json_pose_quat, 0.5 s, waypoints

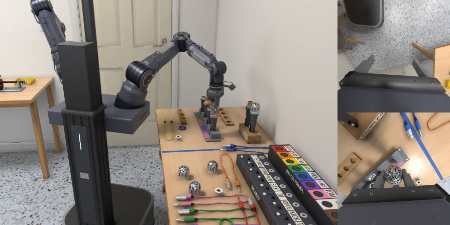R 138 -582 149, 0 0 -100, -97 26 0, 45. L 337 427 287, 0 0 -100, 0 100 0, 110. Base. Camera -1307 -731 734, 89 24 -38, 27 -96 0
{"right": {"position": [0.138, -0.582, 0.149], "rotation": [0.002, 0.608, -0.794, -0.002], "gripper": 0.045}, "left": {"position": [0.337, 0.427, 0.287], "rotation": [0.001, 0.000, -1.000, 0.001], "gripper": 0.110}, "base": [0.000, 0.000, 0.000]}

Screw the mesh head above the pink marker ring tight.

{"right": {"position": [0.138, -0.582, 0.146], "rotation": [0.000, 0.631, -0.775, -0.001], "gripper": 0.060}, "left": {"rotation": [0.000, 0.000, -1.000, 0.000]}}
